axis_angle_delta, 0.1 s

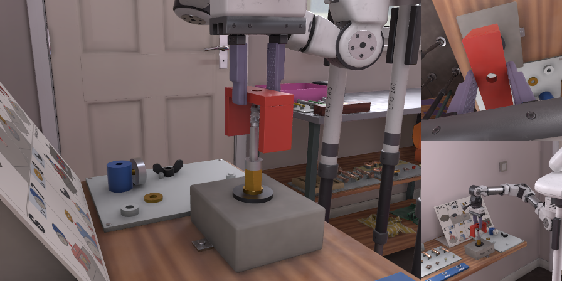R 655 221 192, -1 0 -100, 100 -6 -1, 40. Camera 934 616 256, -46 -85 -25, -88 47 0

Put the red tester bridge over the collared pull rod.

position: 0.2 0.0 -0.4; rotation: -0.05 -0.97 -0.23 0.2; gripper: 3.0
